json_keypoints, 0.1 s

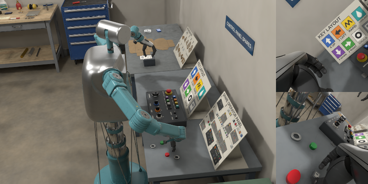R 366 -326 30, 0 0 -100, -4 100 0, 14, tips 15 27 125, 15 68 125, 7 44 74. L 309 424 318, 0 0 -100, -100 -1 0, 38, tips 15 -20 124, 24 -73 126, 6 -74 125. Base. Camera 124 -1700 1304, 3 85 -53, 100 -7 -6
{"right": {"points": [366.3, -325.5, 150.1, 366.6, -342.4, 30.1, 365.3, -308.6, 30.1], "thumb": [14.6, 26.8, 124.5], "index": [15.5, 67.6, 125.5], "middle": [6.5, 43.5, 73.8]}, "left": {"points": [308.2, 424.4, 438.0, 279.6, 423.9, 317.9, 337.8, 424.4, 318.1], "thumb": [14.6, -20.3, 124.3], "index": [23.9, -73.1, 125.6], "middle": [6.5, -73.8, 125.1]}, "base": [0.0, 0.0, 0.000]}

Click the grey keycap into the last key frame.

{"right": {"points": [366.8, -325.5, 140.7, 367.2, -342.3, 20.7, 365.9, -308.8, 20.7], "thumb": [14.7, 27.3, 124.6], "index": [15.4, 67.3, 125.4], "middle": [6.5, 43.7, 73.5]}, "left": {"points": [308.1, 424.5, 437.9, 279.4, 424.0, 317.8, 337.9, 424.4, 318.0], "thumb": [14.8, -20.3, 124.3], "index": [24.0, -73.1, 125.7], "middle": [6.1, -74.5, 125.1]}, "base": [0.1, 0.0, 0.000]}
